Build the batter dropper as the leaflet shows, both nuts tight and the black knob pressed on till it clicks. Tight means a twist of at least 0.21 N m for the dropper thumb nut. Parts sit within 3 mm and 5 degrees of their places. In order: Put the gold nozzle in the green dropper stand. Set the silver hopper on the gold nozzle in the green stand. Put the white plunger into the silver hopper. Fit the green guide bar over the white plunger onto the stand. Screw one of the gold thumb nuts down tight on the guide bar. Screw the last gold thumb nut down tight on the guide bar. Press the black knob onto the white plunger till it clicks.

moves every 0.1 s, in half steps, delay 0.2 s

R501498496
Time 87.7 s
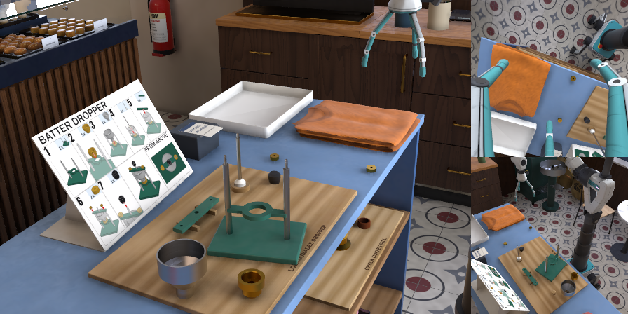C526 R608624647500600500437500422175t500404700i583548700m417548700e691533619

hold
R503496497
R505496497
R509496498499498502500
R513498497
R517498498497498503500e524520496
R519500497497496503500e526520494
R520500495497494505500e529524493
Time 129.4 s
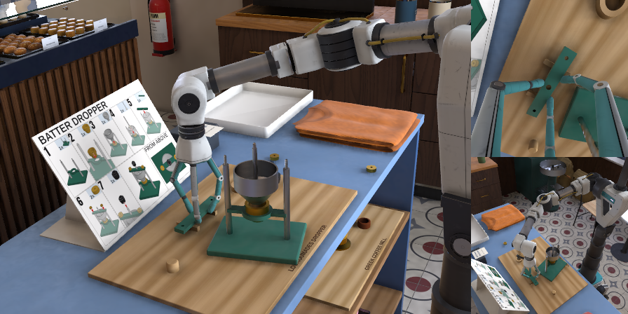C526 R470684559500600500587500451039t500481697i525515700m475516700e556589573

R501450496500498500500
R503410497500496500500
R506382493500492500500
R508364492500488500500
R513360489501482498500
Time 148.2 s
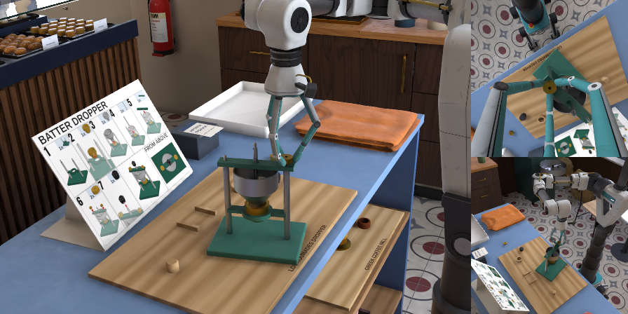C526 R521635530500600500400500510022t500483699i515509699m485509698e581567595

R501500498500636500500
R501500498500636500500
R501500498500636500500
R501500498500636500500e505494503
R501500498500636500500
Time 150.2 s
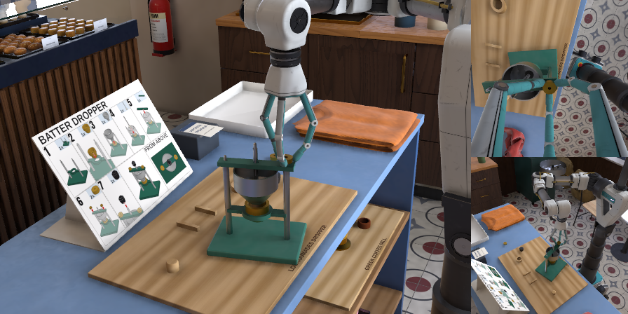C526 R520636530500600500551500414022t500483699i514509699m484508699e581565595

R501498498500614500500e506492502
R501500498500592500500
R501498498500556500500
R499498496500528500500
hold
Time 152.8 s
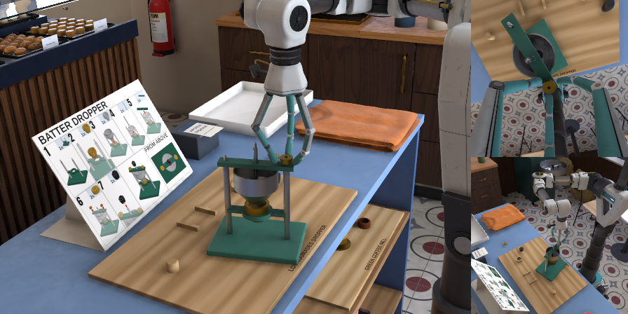C526 R520635530500600500593500536035t500476699i521512699m479512699e581565595

R501498498500362500500e505498503
R501498498500362500500
R501498498500362500500
R501498496500362500500
R501498496500362500500
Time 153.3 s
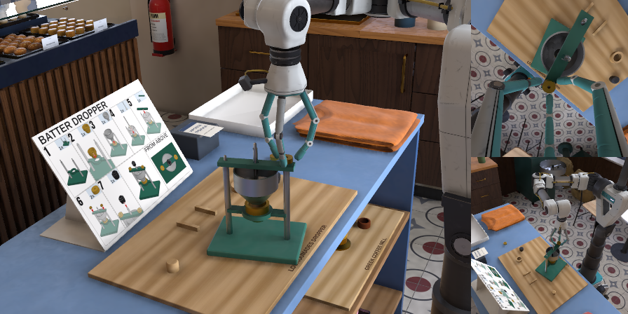C526 R521635530500600500520500598035t500476699i521512699m479512699e581565595

R499498496500364500500
R499498496500364500500e502498501
R501498498500364500500
R501498498500362500500
R501498496500362500500
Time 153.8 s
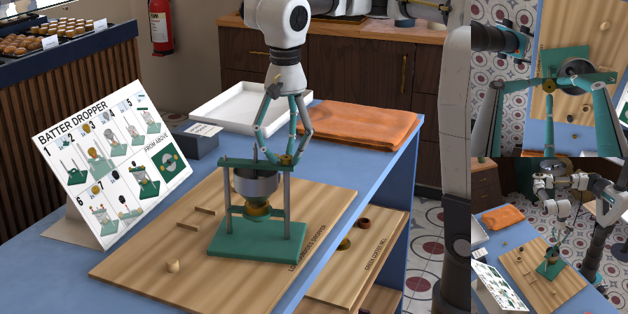C526 R520635530500600500428500569035t500476699i521512699m479512699e581566595

R501498496500370500500
R501500496502408501500
R501500496502450501500
hold
hold
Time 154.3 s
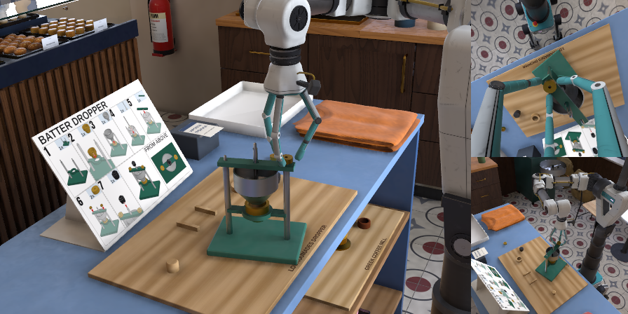C526 R520635530500600500401500483035t500476699i521512699m479512699e581567595

hold
hold
Rt500504500i496498500m503498500
hold
Rt500504500m503498500
Rt500504500i497498500m503498500
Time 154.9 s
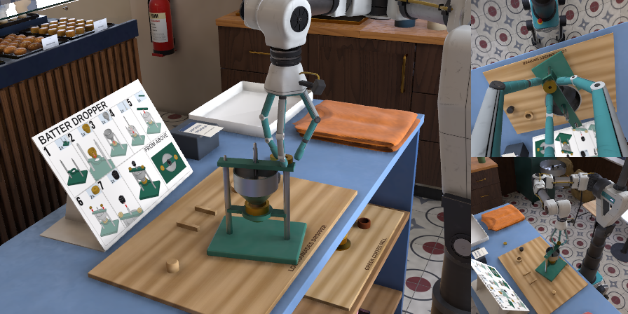C526 R521635530500600500403500475031t500478699i519511699m481511699e581567595

Rt500504500i496498500m503498500
Rt500499500i499499500m501500500
Rt500509497i487492495m513493496
Rt500520492i474485488m525486489
R501498498t500528489i465480482m534480483
Rt500523491i469482486m530483486
R499496498500510500500t500519493i473484488m526485488
R499496498500528500500
R499496498500560500500
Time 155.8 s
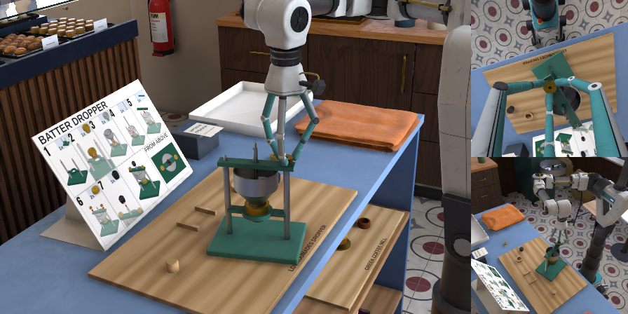C526 R521635530500600500403500475021t500484698i515509699m486509699e581567595

R499496498500596500500e505492503
R499496498500622500500i471486488m524484489
R499496498500634500500
R499496498500640500500t500523491i467485485m528482486
R499496498500640500500t500526490i464483483m532480484
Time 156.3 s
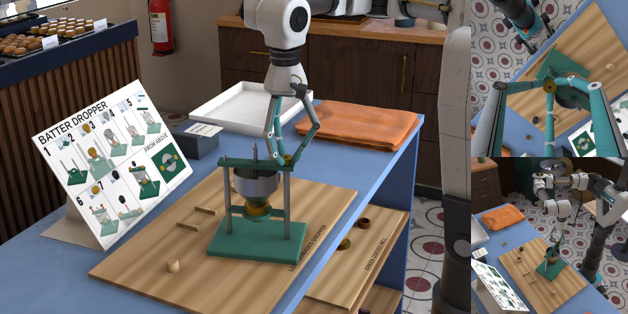C526 R521635530500600500405500532021t500483698i516508699m486509698e581566595

R499496498500642500500t500530488i460481480m535478481
R499496498500642500500
R499496498502642501500i461480480
R500496500502642501500m536479480
R500496500502640501500
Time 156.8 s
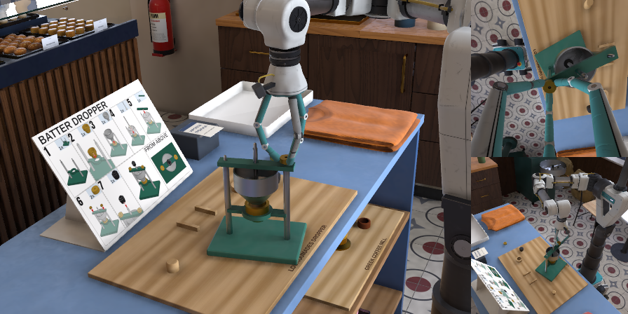C526 R521635530500600500479500598020t500483698i515509698m485508698e581566595

R500496500499640502500e509492504
R500496500499642502500
R500496500500642500500
R501496498500642500500
R501496498500642500500t500529488i463479480m538480480
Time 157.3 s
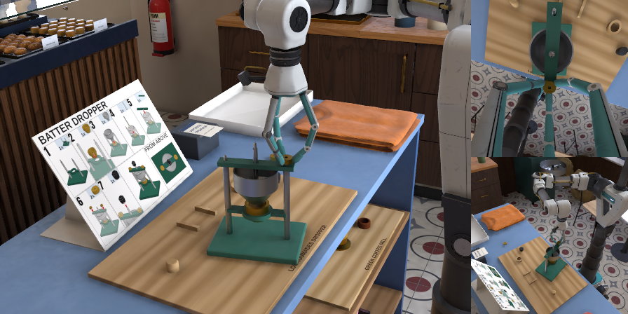C526 R520635530500600500573500568020t500484698i514509698m485507698e581565595

R501496498502642501500
R501496498500642500500
R501496498500640500500e503494503
R501496498500640500500
R502496499500640500500t500521492i471483486m529483486
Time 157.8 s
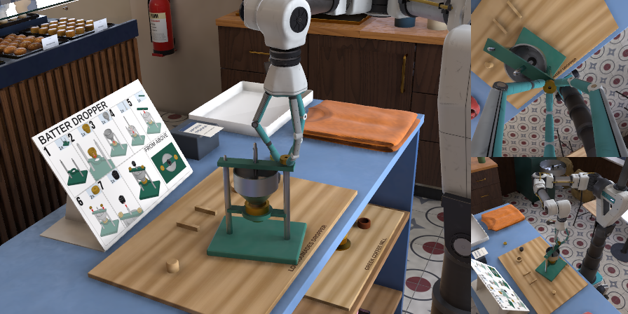C526 R520635530500600500596500472020t500484698i515509698m486508698e581565595

R501496498501642498500t500522492i470483486m530483486
R501496498500642500500t500521493i471484487m528484487
R501496498500642500500t500522492i469483485m530483485
R501496498500628500500t500525490i465481482m534480482
R501496498500608500500t500519494i472485488m526484488
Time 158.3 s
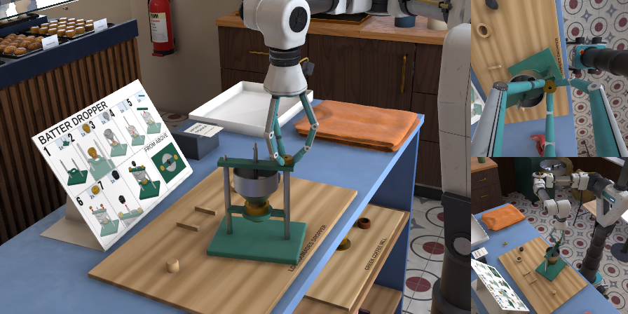C526 R520635530500600500525500403021t500484698i515509699m486509698e581565595

R501496498500574500500
R501496498500542500500
Rt500522492i468483485m529482486e502490501
Rt500519493i472485487m526484488
hold
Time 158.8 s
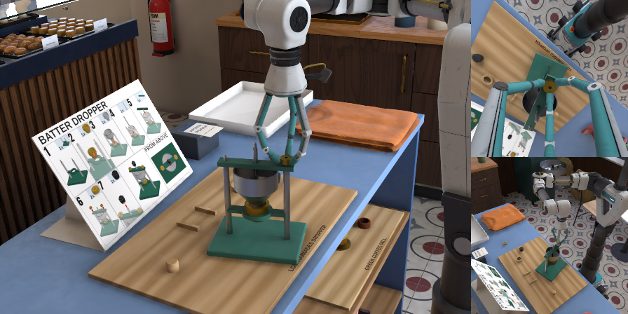C526 R520635530500600499464499407021t500484698i516509699m486509698e581565595

Rt500522492i468483485m529482486
Rt500518494i474486489m524485489
R501498496502498501500t500506498i491495497m508495497
R501498496502494501500t500499500i501500500m499500500
R501498496502486501500t500499500i501501500m499501500
R501498496500474500500t500498500i501501500m499501500
R501498496500438500500t500498500i501501500m499501500
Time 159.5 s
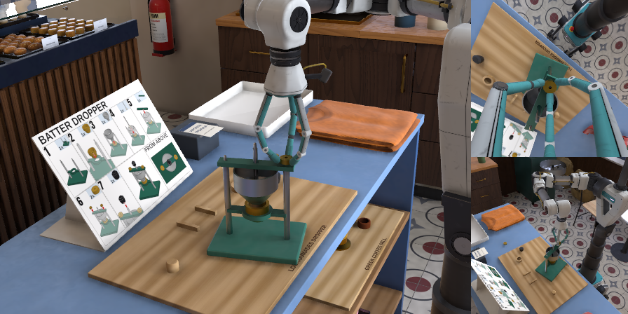C526 R520635530500600500464500407023t500483698i517509699m485510699e581564595

R501498498501402498500t500497500i502501500m498501500
R501498498501376498500
R501498496500368500500t500499500
R501498496500364500500t500499500i502500500m498501500e503498503
R501498496500362500500t500498501
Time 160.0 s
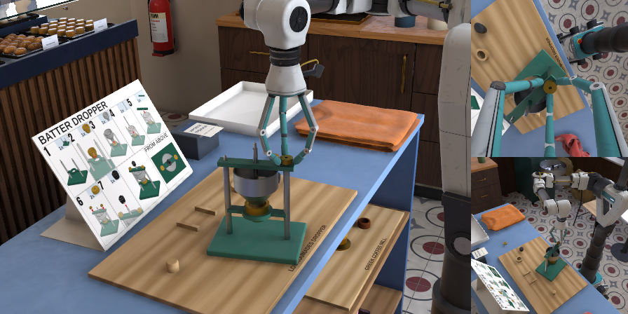C526 R520635530500600500513500401030t500479698i519511699m482511699e581565595

R501498496502362501500i501501500m498501500
R499498496500362500500t500498501
R501498498500362500500
R501498498500364500500t500499500
R501498498500364500500m499500501
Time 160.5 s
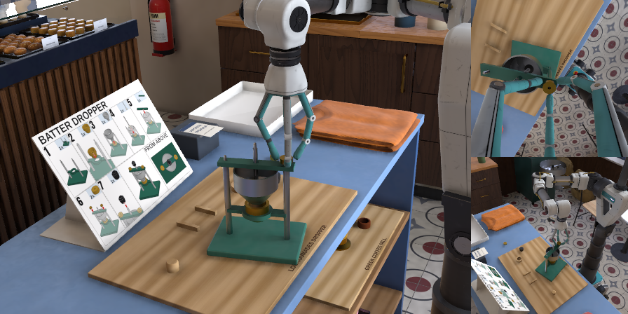C526 R520635530500600500590500457035t500477699i521512699m480512699e581565595

R499498496500364500500e503498503
R499498496500362500500
R499498496500362500500
R501498496500362500500
R501498496500362500500
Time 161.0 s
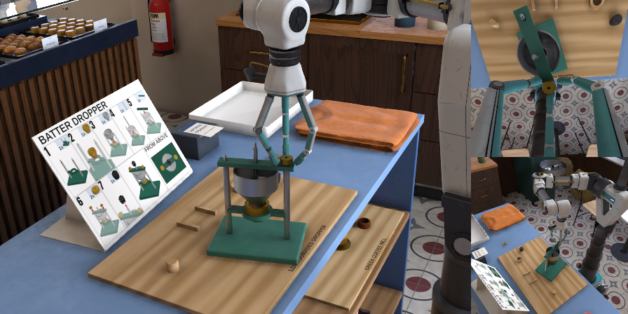C526 R520635530500600500585500553036t500476699i521512699m479513700e581565595

R501498496500362500500
R501498498500362500500
R501498498500362500500e507500504
R501498498500364500500
R501498496500364500500
